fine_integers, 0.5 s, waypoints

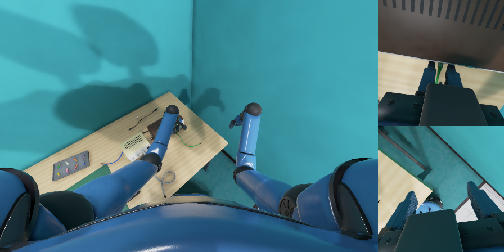R 556 -343 160, 22 -6 -97, -1 -100 6, 94. L 586 81 70, 0 0 -100, 63 -78 0, 22. Base. Camera 102 -2 851, 56 -2 -83, -3 -100 0
55627,-34338,16013,30624,-2,3361,9400,58589,8102,7000,-29590,-10520,-27,2157,0,0,0

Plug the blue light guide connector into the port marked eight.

55600,-34352,16030,30625,-3,3368,9400,57819,12546,16895,-30539,-8722,-1218,3140,10,8,1
